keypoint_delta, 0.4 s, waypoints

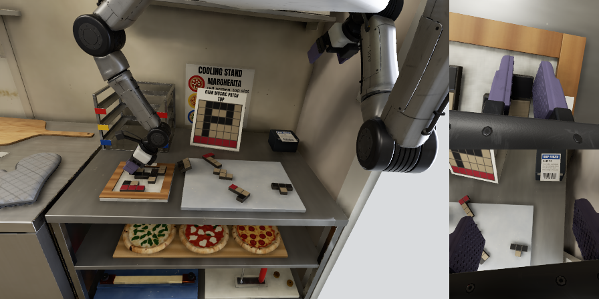R 314 45 731, -16 67 72, 97 -5 26, 94. L -299 475 697, -63 78 -5, -8 0 100, 24. Base. Camera 516, 4 47 88, 100 -9 0

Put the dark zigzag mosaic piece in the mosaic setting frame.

R500500500 L500500500499500515501500485 B500500500
